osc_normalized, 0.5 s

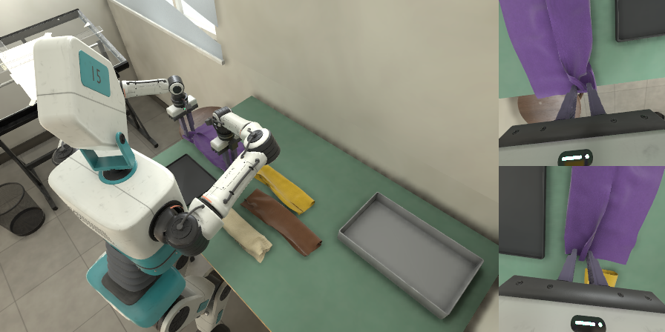R 484 -13 19, 0 0 -100, 98 -22 0, 25. L 543 275 21, 0 0 -100, -98 22 0, 24. Base. Camera -154 -631 1025, 50 41 -76, 56 -82 -7

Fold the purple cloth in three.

[0.014, 0.000, 0.000, 0.000, 0.000, 0.000, 0.62, 0.009, -0.003, -0.006, 0.000, 0.000, 0.000, 0.62, 0.000, 0.000, 0.000]
